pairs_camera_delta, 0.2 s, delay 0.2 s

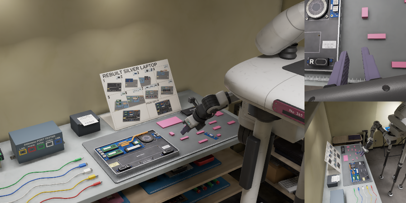R 154 135 1687, -41 56 72, 71 -30 63, 23. Base. Camera 962, 0 -90 -44

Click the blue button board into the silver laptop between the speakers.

position x=+0 y=+0 z=+0 | base forward=-2 left=-73 turn_left=+0.0
